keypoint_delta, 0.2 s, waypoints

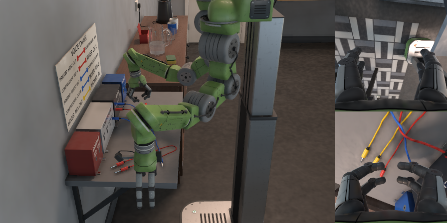R -171 884 1739, 11 99 4, -92 12 -39, 24, tips 19 -20 130, 18 20 131, -18 20 131, -18 -20 131. L -84 752 866, 0 100 0, 1 0 100, 126, tips 18 74 147, 18 -74 147, -18 -74 147, -18 74 147. Base. Camera 962, -1 48 88, 100 3 0

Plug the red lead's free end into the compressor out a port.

R507512530510497477513499507t500500500i500500500m500500500r500501500 L500500500 B500500500
